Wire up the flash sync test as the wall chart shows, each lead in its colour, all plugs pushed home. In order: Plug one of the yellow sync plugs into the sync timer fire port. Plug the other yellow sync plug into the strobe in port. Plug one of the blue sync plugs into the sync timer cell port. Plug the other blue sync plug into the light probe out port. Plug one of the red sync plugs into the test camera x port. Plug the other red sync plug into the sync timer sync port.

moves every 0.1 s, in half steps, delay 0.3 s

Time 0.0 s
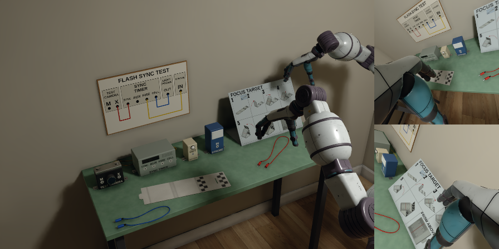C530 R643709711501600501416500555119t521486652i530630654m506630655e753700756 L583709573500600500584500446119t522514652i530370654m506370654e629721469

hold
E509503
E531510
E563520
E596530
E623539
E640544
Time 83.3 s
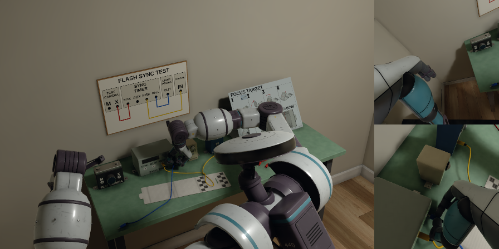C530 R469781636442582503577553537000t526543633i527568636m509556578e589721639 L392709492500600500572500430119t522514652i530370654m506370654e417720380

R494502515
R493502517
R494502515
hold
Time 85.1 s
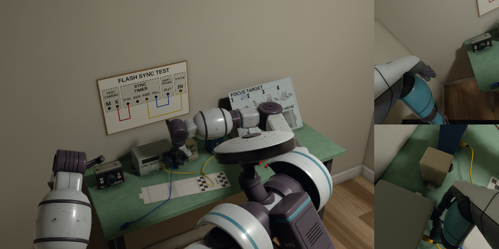C530 R469780638442582503577553536000t525542634i528568636m509556578e589721639 L392709492500600500572500430119t522514652i530370654m506370654e417720380

R524486469t500497500i499507499m500500507
R513496479t499500500m500500507
Rt499502500m500499506
Rm500499505
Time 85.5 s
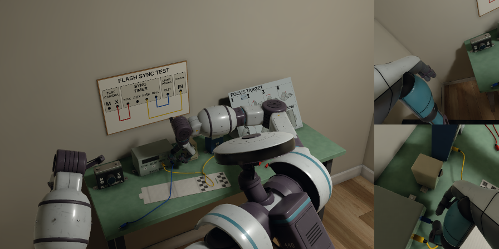C530 R475775634442582503577553536008t525537633i527576636m509555582e594718639 L392709492500600500572500430119t522514652i530370654m506370654e416721381

Rt500501500m500500503
R501498498500498500500t500498500i499502500
R497486492503492499500m500500501
R491474485505484498500i500501500
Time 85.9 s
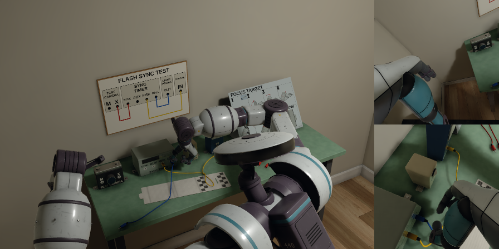C530 R476775631442582503577553536009t524537633i526579635m509554591e595718639 L392709492500600500572500430119t522514652i530370654m506370654e416721381

R483466474508474497500
R475466462510466496500e475474498
R468476450512464496500e468474498
R467490443512464496500
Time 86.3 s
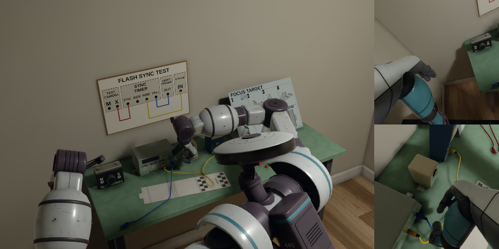C530 R475772630443582501575551542011t524536633i526581635m509554592e594716639 L392709492500600500572500430119t522514652i530370654m506370654e416721381

R464498440512464496500
R462500439512464496500
R463500437513462499500
R463500437513462501500
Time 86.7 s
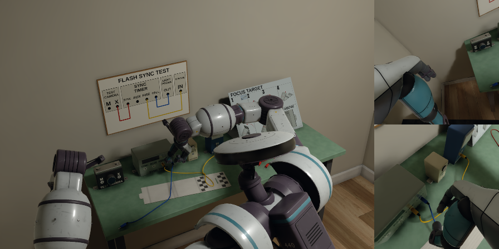C530 R469767619446584494562545564011t524536633i526581635m509554593e587712639 L392709492500600500572500430119t522514652i530370654m506370654e416721380

R465500438512464503500
R463500437512464503500e460488492
R465500438512464503500
R463498437512462503500
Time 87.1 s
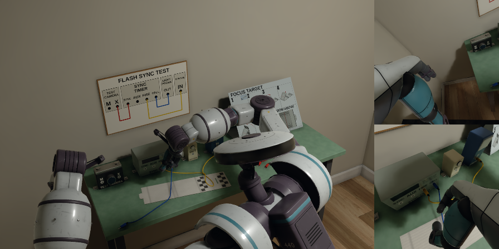C530 R461767606450586488543536583011t524536633i526581635m509554593e578711638 L392709492500600500572500430119t522514652i530370654m506370654e416721381

R465500438511462505500
R465500438510464506500
R465500438510464506500
R462500439510464508500e471496492
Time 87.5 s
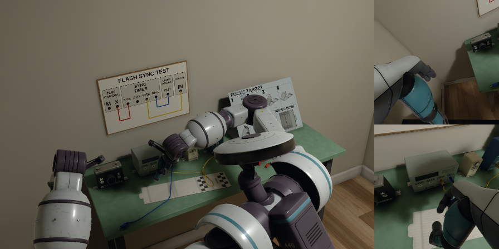C530 R453767592453587483518528594011t524536633i526581635m509554593e569709637 L392709492500600500572500430119t522514652i530370654m506370654e416721381

R463500437510462508500
R465500438509462510500
R465500438509464510500
R464502440506464511500
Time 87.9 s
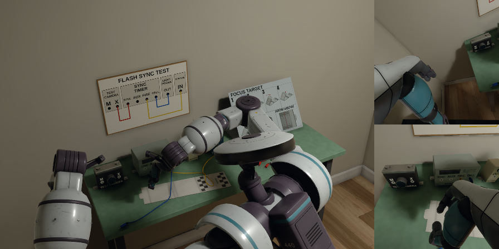C530 R445767579455587478490520598011t524536633i526581635m509554593e561709635 L392709492500600500572500430119t522514652i530370654m506370654e416721381

R464504440506464511500e477510493
R466510445506464511500e483510495
R471524454505464513500e492524499
R476538462504464512500e501536503
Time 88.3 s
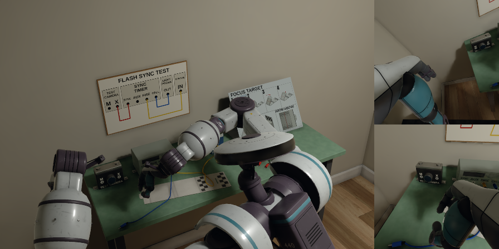C530 R438767565457586472463511592011t524536633i526581635m509554593e555710633 L392709492500600500572500430119t522514652i530370654m506370654e416721381

R483542474503470510500e505536504
R489534485501478509500
R497520492
hold
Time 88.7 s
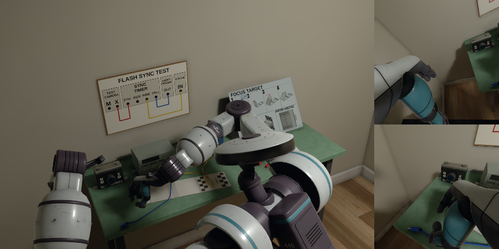C530 R431772554459584465439503579011t524536633i526581635m509554593e551714632 L392709492500600500572500430119t522514652i530370654m506370654e416721381

R500500500499500502500
hold
hold
R484514487
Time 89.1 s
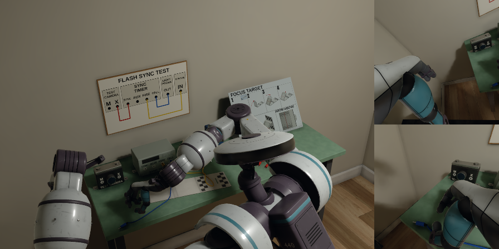C530 R430776552460583462431500573011t524536633i526581635m509554593e552718633 L392709492500600500572500430119t522514652i530370654m506370654e416721381

R468526472
R458538461
R456540460500498500500e445526476
R468542472e457522478
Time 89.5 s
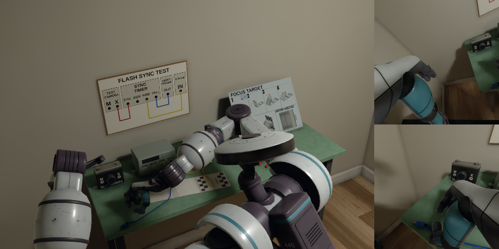C530 R429777551459583462431500573011t524536633i526581635m509554593e551719632 L393709492500600500572500430119t522514652i530370654m506370654e416721381

R484538485
R495530496
R498522499
R500510500
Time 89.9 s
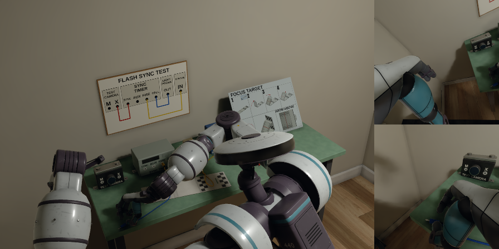C530 R420786543460583461430500572011t524536633i526581635m509554593e539724627 L392709492500600500572500430119t522514652i530370654m506370654e416721381

hold
R500504500
hold
Rt500501501i500499500
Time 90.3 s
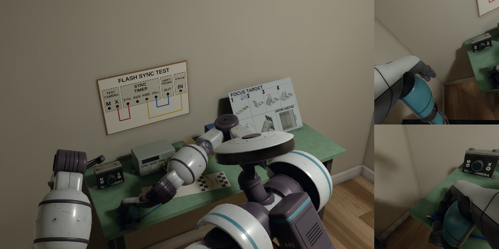C530 R419790543460583461430500572011t524536633i526581635m509554593e539728627 L392709492500600500572500430119t522514652i530370654m506370654e416721381

R500506500t500504500i501495500
Ri500495500
Rt499503500i500495500
Ri500495500
Rt499502501
Rt499503500i501495500
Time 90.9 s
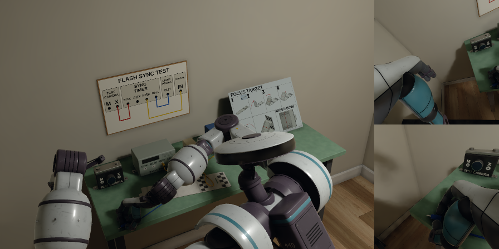C530 R420790542460583461430500572006t525539633i527577635m509554593e539728627 L393709492500600500572500430119t522514652i530370654m506370654e416721381

Rt499503500i501495500
Rt499504500i501495500
Rt499500501i499500500
Rt500507497i501494496m500500498
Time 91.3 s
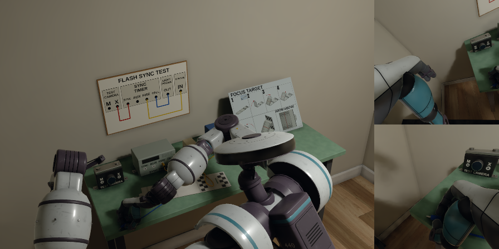C530 R420790542460583461430500572002t525540633i527571635m509554593e539728627 L392709492500600500572500430119t522514652i530370654m506370654e416721381

Rt501514494i503488492m500499496
Rt501518490i503483489
Rt501518491i502484490m500500496
Rt501519491i501482489m500500496
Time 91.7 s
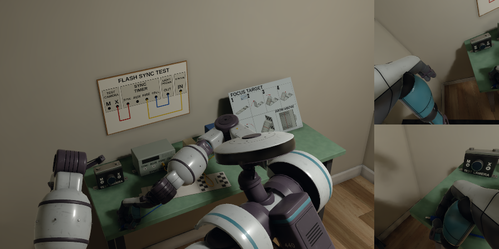C530 R420790542460583461430500572000t525542633i527569635m509554592e539728627 L392709492500600500572500430119t522514652i530370654m506370654e416721381

Rm500500496
R499500502m500500496
R499494502m500500496
R501478503500502500500
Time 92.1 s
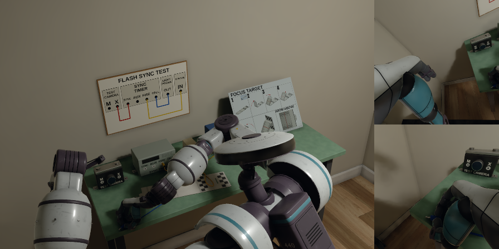C530 R420790542460583461430500572000t525543632i529568635m509554587e538728626 L392709492500600500572500430119t522514652i530370654m506370654e416721381

R505458504500504500500t502515492i503485491m500500497
R513442510501514498500t501511494i502489493m500500496
R522436515502522496500t501508496i502492495m500501497e498452499
R534446527500530494500t501509496i502491495m500502498
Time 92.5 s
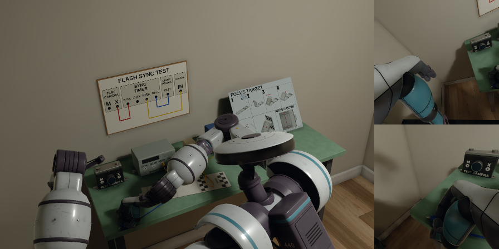C530 R419788543460583461431500572000t525543633i528568636m509554582e539727627 L392709492500600500572500430119t522514652i530370654m506370654e416721381

R545458538501536492500t501511495i502489494m500502500
R557478547501540492500t501513493i502487492
R562492553501540492500t502515492i503485491
R564500554501540492500t503517491i504484490e520488510
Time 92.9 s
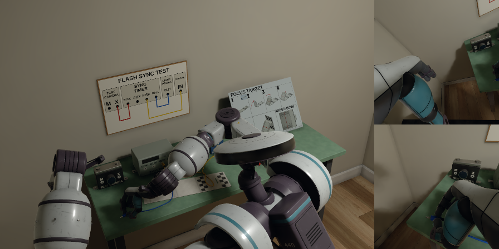C530 R424776547456584468442501582000t525543633i528568635m509555578e540719627 L392709492500600500572500430119t522514652i530370654m506370654e416721380

R564500554499538491500t503519490i504482488e522486509
R564500556499538491500
R565498557499540491500
R565500557499540491500
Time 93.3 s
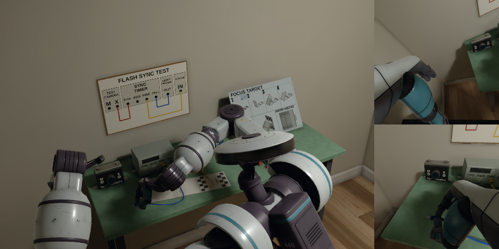C530 R437773558453586480468504595000t525543633i527568635m509556578e544716629 L392709492500600500572500430119t522514652i530370654m506370654e416721381

R564500556499540491500e523474507
R564500556497540492500e526442504
R562498555497540492500e529424503
R564498556497540492500e530424501
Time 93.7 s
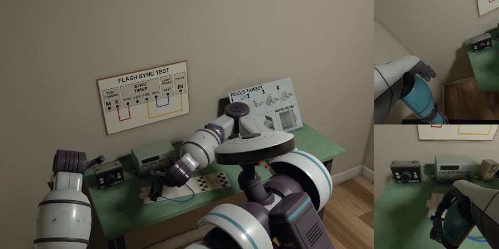C530 R451773570453588492496507600000t525543633i527568636m509556578e551715632 L392709492500600500572500430119t522514652i530370654m506370654e416721380

R565498559497540492500e535428499
R563498558495540491500e535426495
R563500558494540493500e539430494
R563500558494540493500e545458501
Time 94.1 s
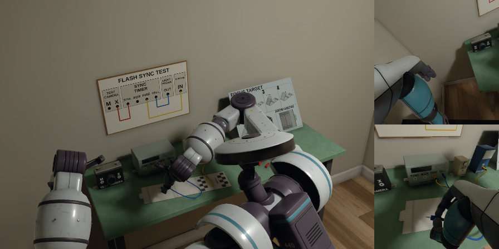C530 R464773582456590503525509596000t525543633i527568635m509556578e558702633 L392709492500600500572500430119t522514652i530370654m506370654e416721381

R565498559494540493500e551486508
R565500559494540493500
R564500561493540495500
R564500561493540497500
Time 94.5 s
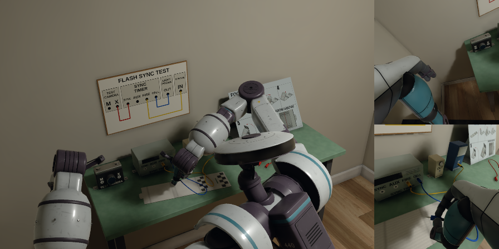C530 R478773594461591511552512585000t525543633i527568635m509556578e567690633 L392709492500600500572500430119t522514652i530370654m506370654e416721381

R565500559494540498500e563508509
R564500556494538498500
R561502557494538498500
R554512554494538498500
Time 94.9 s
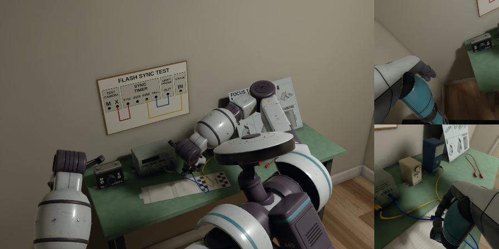C530 R492773607467593516574515565000t525543633i527568635m509556578e581692635 L392709492500600500572500430119t522514652i530370654m506370654e416721381

R545522549494534498500t502517491i503484490e540516503
R524532542496524498500t503519490i504482489 Le502498496
R506534537498514499500t503517491i503483490
R498528527498508499500i503483489
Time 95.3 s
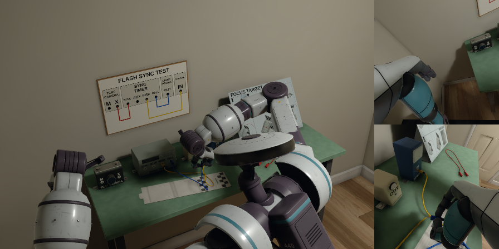C530 R506774619473594520590517541000t525543633i527568636m509556578e594695637 L392709492500600500572500430119t522514652i530370654m506370654e416721381

R494516519
Rt502515492i503485491
Rt501511494i502489493m500500499
Rt501508496i501492495
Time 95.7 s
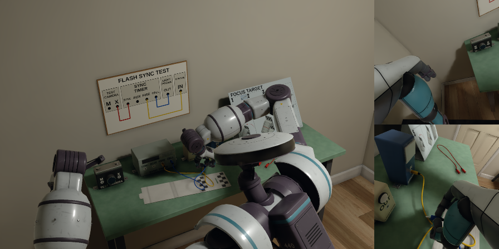C530 R509781627476595521594517529000t525544633i527568636m509556578e597699637 L392709492500600500572500430119t522514652i530370654m506370654e416721381

R500500500
R499502502
R494502510504500502500
R489500521510498502500
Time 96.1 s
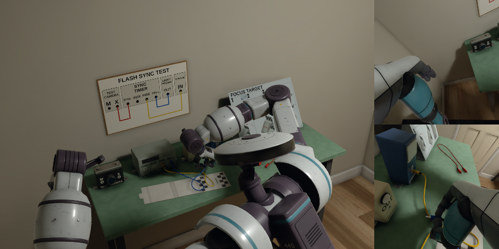C530 R508781628476595521594517528000t525543633i527568636m509556578e597699637 L392709492500600500572500430119t522514652i530370654m506370654e416721381

R483498536514498503500
R477500547517500507500
R474500552520500508500
R476500553521498506500t502510495i502490495m500500501
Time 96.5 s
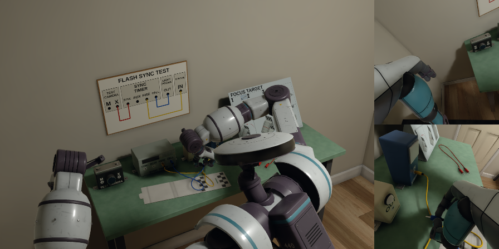C530 R507782631475594524594517530000t525543633i527568635m509556577e596699637 L392709492500600500572500430119t522514652i530370654m506370654e416721381

R481500542517498505500t502512494i502489493e487496499
R486500529513500505500t502514493i503487492e494494500
R494498515t502516492i503485491
Ri503486491
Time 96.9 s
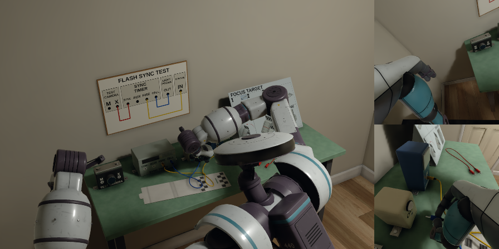C530 R502781642471589536593517533000t525543633i527568635m509556578e594700638 L392709492500600500572500430119t522514652i530370654m506370654e416721381

R499498502502500501500t502511494i502489493m500500499
Rt502508496i501492495
Rt501508496
R500502500496502498500
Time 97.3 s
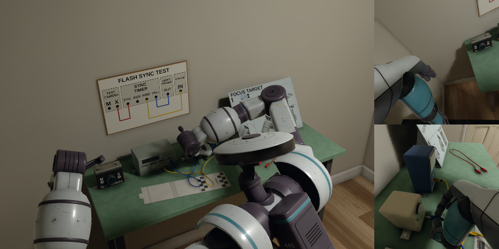C530 R500781646469586541593517534000t525543633i528568636m509556578e593699638 L392709492500600500572500430119t522514652i530370654m506370654e416721380

R499502502494504498500
R495502507
R494502509
R496500509
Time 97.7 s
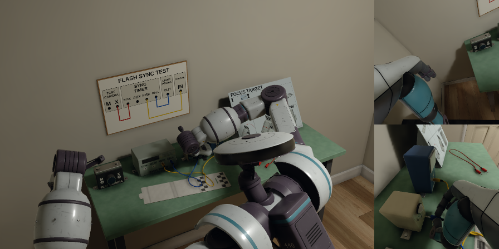C530 R500781646470586540593517533000t525543633i528568635m509556577e593699638 L392709492500600500572500430119t522514652i530370654m506370654e416721381

R497500507
R497500507
R497500507
R497500507
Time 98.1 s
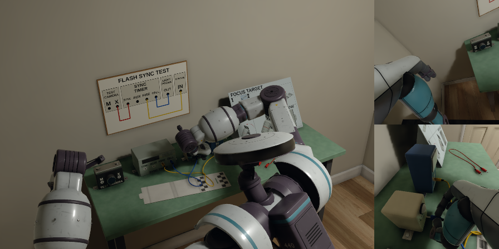C530 R499782648471587539593517532000t525543633i528568635m509556577e592699638 L392709492500600500572500430119t522514652i530370654m506370654e416721381

R495500507
Rt502511495i501490495m500500501
Rt503513494i502488493
Rt503514493i503487492
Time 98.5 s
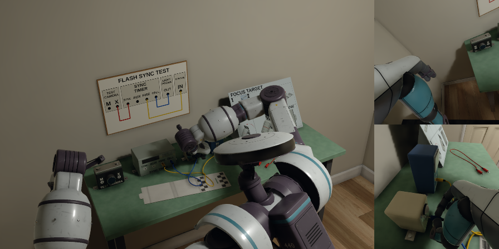C530 R499782649471587539593517532000t525543633i528568635m509556577e592700638 L392709492500600500572500430119t522514652i530370654m506370654e416721381

Rt503516492i503485491
Rt503518490i503483489
Rt503519490i502482488
hold
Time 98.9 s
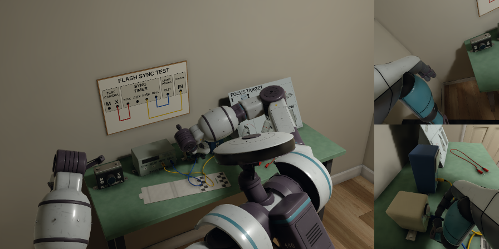C530 R498781649471587540593517532000t525543633i529568636m509556578e592700638 L392709492500600500572500430119t522514652i530370654m506370654e416721381

Ri504482489
R501500503
R500500506
R495502511
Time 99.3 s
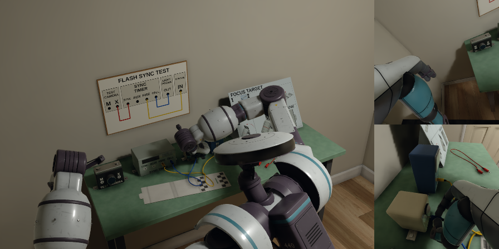C530 R498781650471587540593517532000t525544633i527568636m509556578e592700638 L392709492500600500572500430119t522514652i530370654m506370654e416721381

R495502513
R495502513
R494500515
R494500515
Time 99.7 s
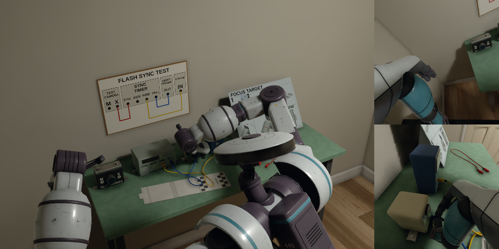C530 R498781650471587540593517532000t524544633i527568636m509556578e592700638 L392709492500600500572500430119t522514652i530370654m506370654e416721380

R493502517
R494502515
R495502511
R496502509t504518491i504482488
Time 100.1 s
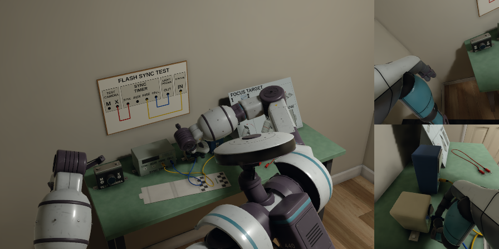C530 R497781652471587540593517532000t523544633i527568636m509556578e591700638 L393709492500600500572500430119t522514652i530370654m506370654e416721380

R498502506
R499502502
hold
hold
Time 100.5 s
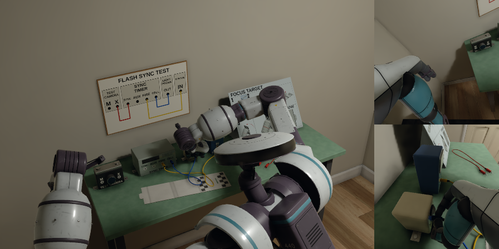C530 R497781652471587540593517532000t523544633i527568636m509556578e591700638 L393709492500600500572500430119t522514652i530370654m506370654e416721381

hold
R500502500t502511494i502488493
Rt500502499i500498499
Rt500499500i500501500
R501500498
R502494496t500499500i500501500
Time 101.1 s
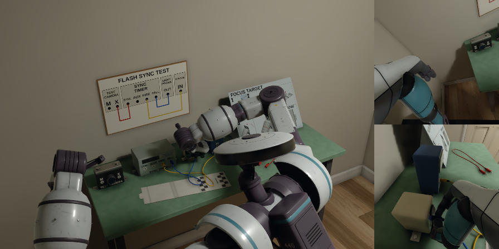C530 R497781652471587540593517532000t523544633i527568636m509556578e591700638 L392709492500600500572500430119t522514652i530370654m506370654e416721381

R505488493t500499500i500501500
R512478481t500496500i500504500
R519472469t501493500i499510499m500499506e514484497
R526478452t501495500i499508499m500499507e514486497
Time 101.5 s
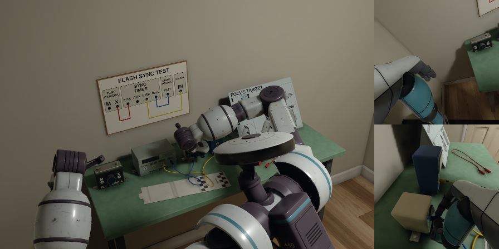C530 R497781652471587539593517532000t523542633i527570636m509556578e592700638 L392709492500600500572500430119t522514652i530370654m506370654e416721381

R532486437m500500507e516488498
R533494429498500499500t500501500m499500507e513492499
R532494431m499500506
R524496445m500499505
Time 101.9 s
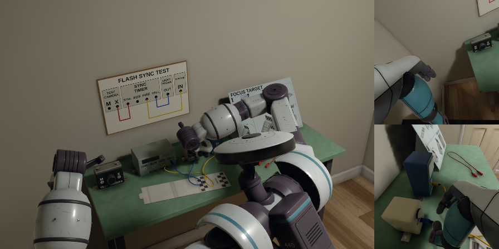C530 R502776643470587540593517532010t524537633i526579635m509555584e595697637 L392709492500600500572500430119t522514652i530370654m506370654e417720380

R518500462m500500502
R508498481m500500502
R502500494
hold
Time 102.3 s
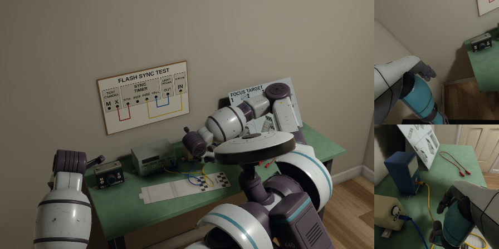C530 R508775630470587539593517532009t524538633i526579635m508554592e597696637 L392709492500600500572500430119t522514652i530370654m506370654e417720380

hold
hold
B499497500
B497492500
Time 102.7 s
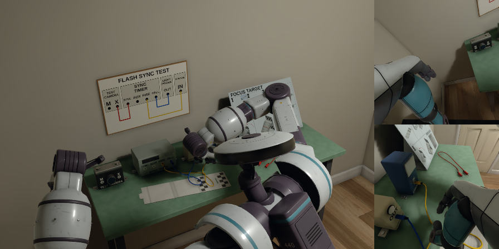C530 R509775629471587539593517532009t524538633i526579635m508555593e597696637 L392709492500600500572500430119t522514652i530370654m506370654e417720380

B494487500
B491482500
B489477500
B488472500
B487469500
